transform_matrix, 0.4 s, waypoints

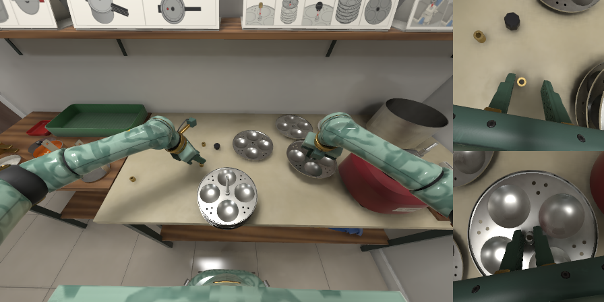R 541 -336 71, 32 -19 -93, -52 -86 0, 16. L 525 113 74, 29 -38 -88, -79 -61 1, 39. Base. Camera 163 1 542, 64 1 -77, 1 -100 0
right matrix: 0.795 -0.517 0.316 0.541 -0.482 -0.856 -0.188 -0.336 0.367 -0.003 -0.930 0.071; gripper: 0.016
left matrix: 0.535 -0.795 0.286 0.525 -0.696 -0.607 -0.384 0.113 0.479 0.006 -0.878 0.074; gripper: 0.039
base: 0.000 0.000 0.000

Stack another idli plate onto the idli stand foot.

right matrix: 0.798 -0.512 0.318 0.541 -0.477 -0.859 -0.185 -0.336 0.368 -0.004 -0.930 0.072; gripper: 0.000
left matrix: 0.538 -0.789 0.296 0.532 -0.692 -0.614 -0.380 0.116 0.482 -0.001 -0.876 0.065
base: 0.000 0.001 -0.001
